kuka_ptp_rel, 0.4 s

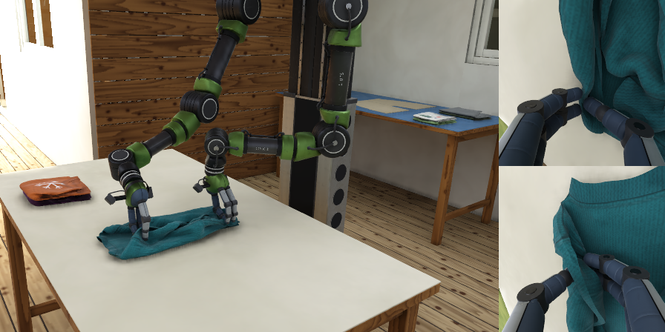R joints -8 24 49 77 -69 75, 615 22 37, 12 52 -85, -10 -84 -53, 1, tips 0 -6 145, 12 11 146, -12 14 146. L joints -39 -6 99 7 -89 127, 350 62 30, 1 53 -85, -4 -85 -53, 1, tips 0 11 144, 12 -8 146, -12 -6 146. Torso joints 711. Base. Camera 1194 1069 609, -65 -70 -30, -74 67 3

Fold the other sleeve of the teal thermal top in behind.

R: GRIP(31.9)
R: SET_thumb({thumb_x 0.0, thumb_y -9.3, thumb_z 0.0})
R: SET_index({index_x 0.0, index_y 4.2, index_z 0.4})
R: SET_middle({middle_x 0.0, middle_y 3.3, middle_z 0.8})
L: PTP_REL {A1 -0.08, A2 0.10, A3 -0.01, A4 0.00, A5 -0.08, A6 0.09}
L: GRIP(29.4)
L: SET_thumb({thumb_x 0.0, thumb_y 7.6, thumb_z 1.1})
L: SET_index({index_x 0.0, index_y -7.0, index_z 0.9})
L: SET_middle({middle_x 0.0, middle_y -6.4, middle_z 0.9})
